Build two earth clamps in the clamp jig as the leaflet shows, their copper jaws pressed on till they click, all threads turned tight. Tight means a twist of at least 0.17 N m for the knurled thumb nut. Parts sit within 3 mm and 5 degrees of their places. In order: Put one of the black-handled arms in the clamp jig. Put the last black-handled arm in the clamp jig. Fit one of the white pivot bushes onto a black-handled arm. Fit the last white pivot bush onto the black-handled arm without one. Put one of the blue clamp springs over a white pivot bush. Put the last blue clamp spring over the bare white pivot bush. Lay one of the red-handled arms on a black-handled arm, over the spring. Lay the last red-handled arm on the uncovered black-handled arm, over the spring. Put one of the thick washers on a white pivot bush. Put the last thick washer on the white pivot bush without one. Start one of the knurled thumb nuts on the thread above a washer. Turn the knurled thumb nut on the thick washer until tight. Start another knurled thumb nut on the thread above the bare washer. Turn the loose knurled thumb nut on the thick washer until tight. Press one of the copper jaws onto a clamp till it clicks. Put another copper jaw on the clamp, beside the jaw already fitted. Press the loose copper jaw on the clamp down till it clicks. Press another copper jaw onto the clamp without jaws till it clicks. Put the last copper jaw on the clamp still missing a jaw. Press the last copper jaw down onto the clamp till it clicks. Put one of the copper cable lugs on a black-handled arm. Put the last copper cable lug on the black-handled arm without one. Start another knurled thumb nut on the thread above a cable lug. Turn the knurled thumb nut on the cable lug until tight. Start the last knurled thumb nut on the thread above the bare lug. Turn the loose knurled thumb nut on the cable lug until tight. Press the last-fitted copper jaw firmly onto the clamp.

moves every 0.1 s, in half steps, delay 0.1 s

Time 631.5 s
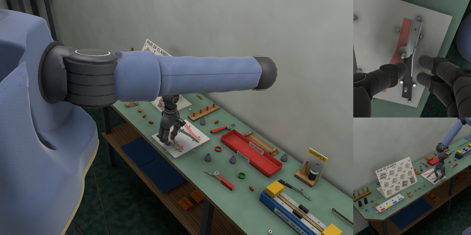C538 R497774555500600503437502423016t500480676i515519678m485518678e572638489

R549444474t500499501i500501500m500501501
R571464462
R587482455500500498500e535472421
R598488451e535472411
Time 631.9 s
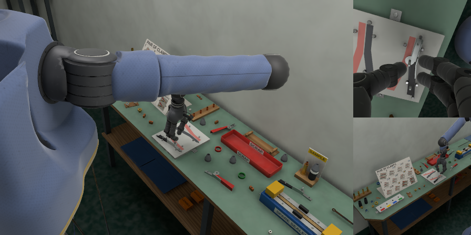C538 R510765548500600503437503423018t500479677i515519678m485519678e579631474

R606486448500498498500e535472399
R610488442e530476393
R610488442500500498500e525476397
R610488444e519476403
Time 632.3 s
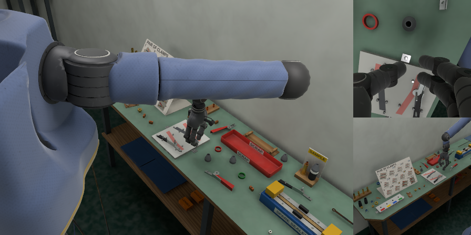C538 R534762537501600504438503422018t500479677i515520678m485519679e586625451

R610488444500500498500
R610488444502500498500
R610486444502500498500
R612486444
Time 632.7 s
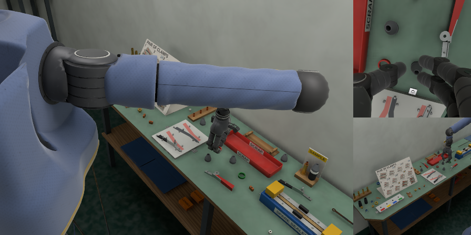C538 R560760525501600504437504422018t500479677i515520678m485519679e589620429

R610488444500500496500
R610488444
R610486444
R610486444502500498500
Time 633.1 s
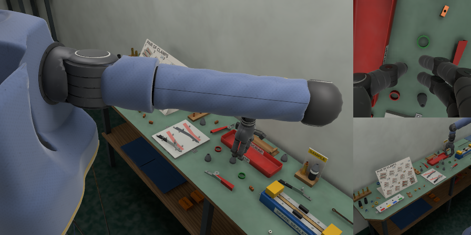C538 R582759514503600504438505422018t500479677i515520678m485519679e588617417

R608486444
R610488444500498496500
R608488446
R602486449502500498500
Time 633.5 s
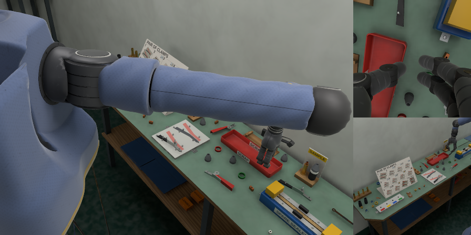C538 R610756501504600505439506421018t500479677i515520678m485519679e587613404

R594488451502500498500
R579490457
R559490470
R537492481
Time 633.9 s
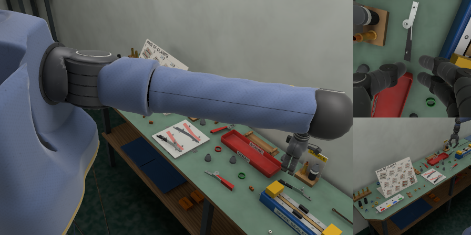C538 R630755491504600506439507421018t500479677i515520678m485519679e587612401

R520494487
R508494494
R500496496500500498500
hold
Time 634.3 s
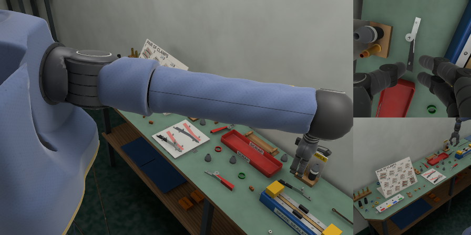C538 R635754489504600506439507421018t500479677i515520678m485519679e586612400

hold
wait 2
R496496500
hold
R496496500
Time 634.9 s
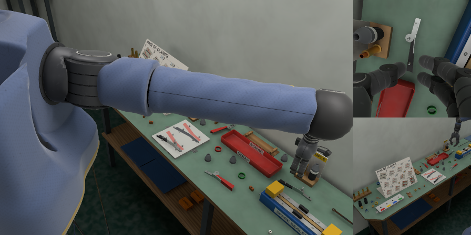C538 R635754489505600506439508421018t500479677i515520678m485519679e586612400

hold
hold
hold
R500506498
R502518498
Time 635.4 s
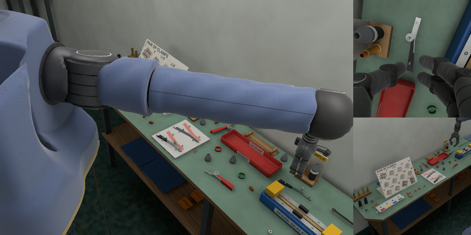C538 R635754489505600506439508421018t500479677i515520678m485519679e587612401

R504534496
R508548496
R510558492
R510560492
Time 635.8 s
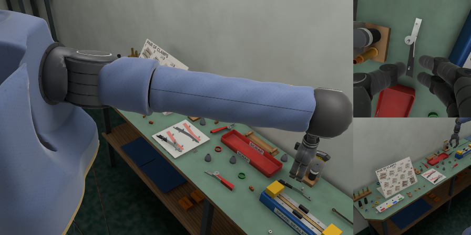C538 R637764489505600505439507421018t500479677i515520678m485519679e587615406

R508558494502500498500
R504554496
R500544496
R498532498
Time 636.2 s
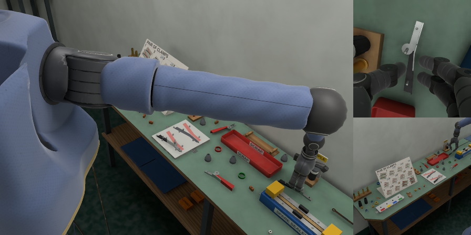C538 R639778488505600506439508421018t500479677i515520678m485519679e588619413

R496520498
R498512498
R498506498
R498502498
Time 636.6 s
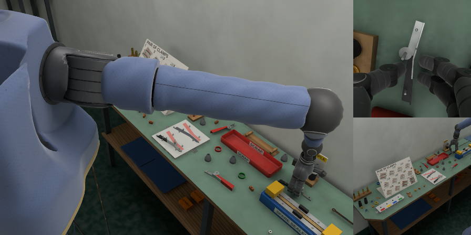C538 R639783488505600506439508421018t500479677i515520678m485519679e588621415

hold
hold
hold
Rt500506500i500495500m500494500
hold
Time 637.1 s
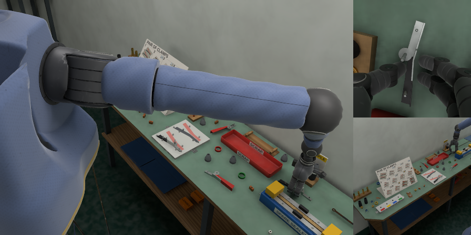C538 R639783488505600506439508421016t500480677i515519678m485519679e588621415

Rt500506500i500495500m500494500
Rt500506500i500495500m500494500
Rt500506500i500495500m500494500
Rt500506500i500495500m500494500
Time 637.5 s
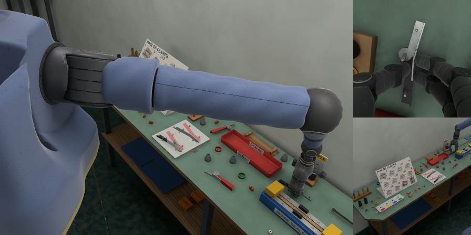C538 R639783488505600506439508421002t500488677i515513678m485511679e588621415

Rt500501499i500495500m500498499
Rt500506498i500497499m500495498
Rt500515493i500490496m500488495
Rt500523488i500485492m500482492
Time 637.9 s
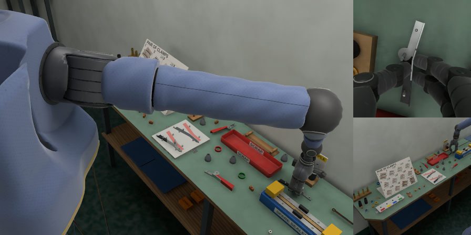C538 R639783488505600506439508421000t500490677i515510678m485510679e588621415

Rt500525486i500482491m500480490
R496490498
R496480498t500524487
R498464498
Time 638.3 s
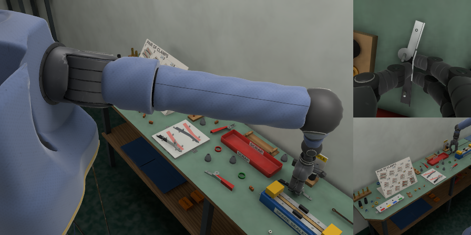C538 R639782488505600506439508421000t500491677i515510678m485509678e588620414

R498446498
R496432500
R494426502
R484432509
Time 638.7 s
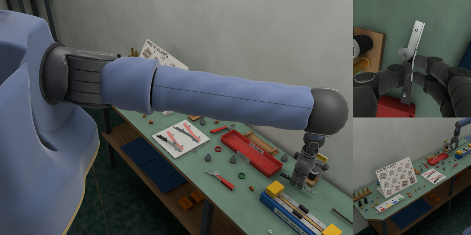C538 R638768488506600506439509421000t500491677i515510678m485509678e587615407

R467448521
R447466536
R430484548
R414494561498500502500
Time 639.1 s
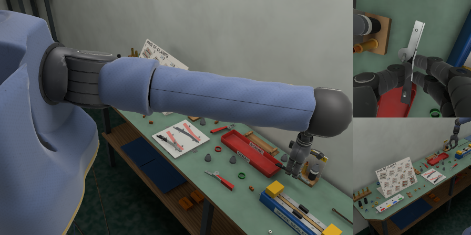C538 R628761496506600506439509421000t500491677i515510678m485509678e587614405

R398498567
R392496574
R390496574
R392496574e506518562
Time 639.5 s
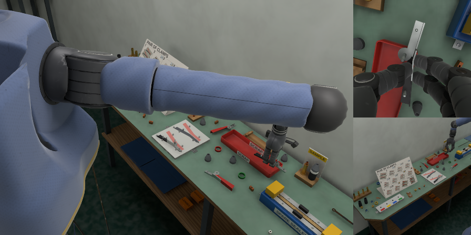C538 R608761509505600506439508421000t500491677i515510678m485509678e588617412

R390498574
R383494584500500502500
R385496580
R390498574
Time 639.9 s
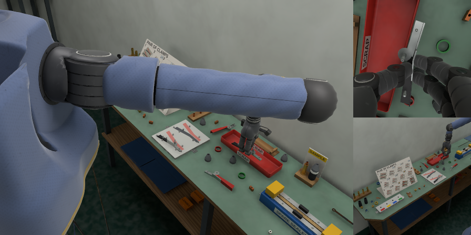C538 R584761526505600505439507421000t500491677i515510678m485509678e589621425

R390496574500498502500
R390496574e489522592
R390496574e485520597
R390494576500500502500e479524601
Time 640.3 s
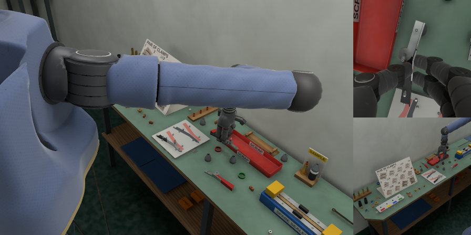C538 R560761543504600505439506421000t500491677i515510678m485509678e587626444

R390498574498500502500
R392496574
R394496572
R404496563
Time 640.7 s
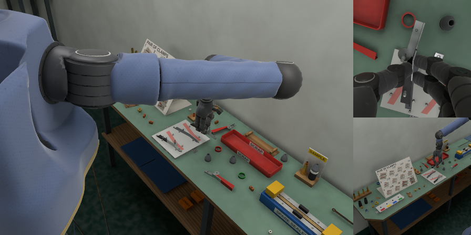C538 R536761560503600504439505421000t500491677i515510678m485509678e582631466

R420496553e467514579
R439506540
R461524525
R478544511
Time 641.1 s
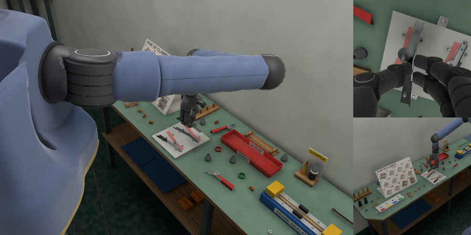C538 R520764572503600504439505421000t500491677i515510678m485509678e573637486

R492556504
R496552500
R498534498
R498516498
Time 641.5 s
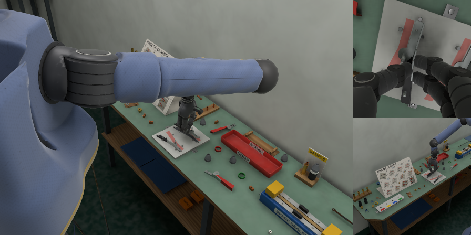C538 R519776572503600504439505421000t500491677i515510678m485509678e571642488

hold
R498496498
hold
hold
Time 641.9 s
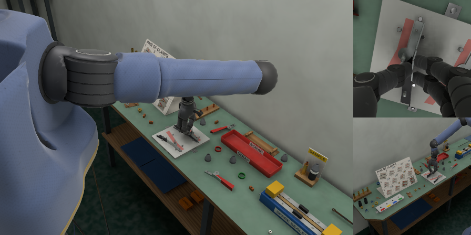C538 R519776572503600504439505421000t500491677i515510678m485509678e571643488

hold
R498496500498500502500
R498496502496500504500
hold
R498500498
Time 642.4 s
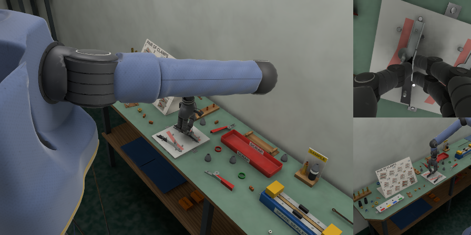C538 R519776573501600503439503421000t500491677i515510678m485509678e570643488

R498502498
R498504498
R498506498
R498506498
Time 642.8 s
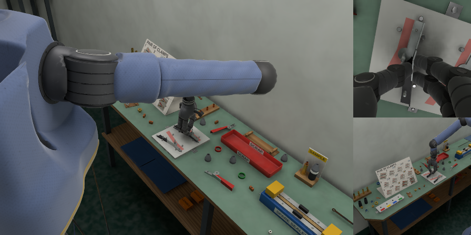C538 R519778573501600502439503421000t500491677i515510678m485509678e570644488

R496506498
R496506498
R498504498
R498500498
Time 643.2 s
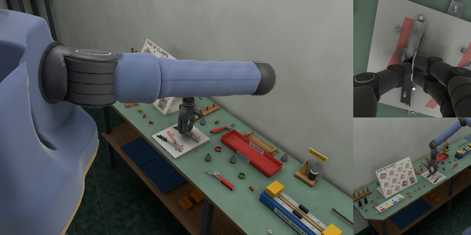C538 R519780573501600502439503421000t500491677i515510678m485509678e570645489

hold
hold
Rt500512494i500491496m500490496
Rt500500499i500499500m500499500
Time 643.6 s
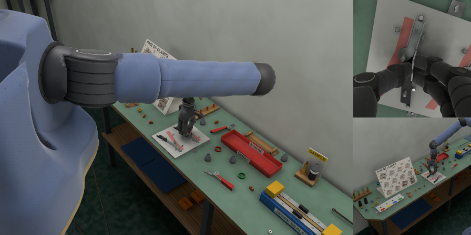C538 R519780573501600503439503421000t500490677i515510678m485509678e570645489

Rt500498500i500501500m500501500
R498498498t500498500i500503500m500503500
Rt500497500i500504500m500504500
Rt500492500i500509500m500509500
